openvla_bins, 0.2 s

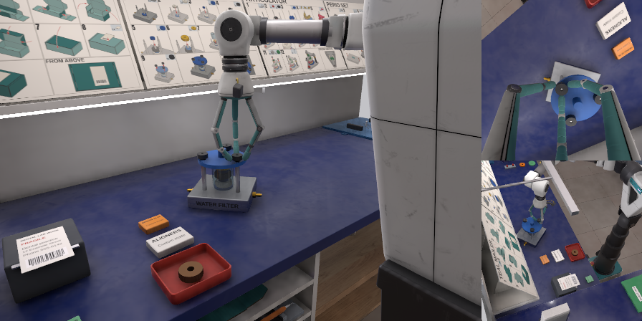R -9 -14 815, 2 94 35, -90 -14 41, 30, tips 0 -21 200, 19 11 199, -18 11 200. Base. Camera 408, -2 -94 -35

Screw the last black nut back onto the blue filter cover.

128 128 128 127 134 130 33 128 128 128 127 128 128 130 127 128 128 128 128
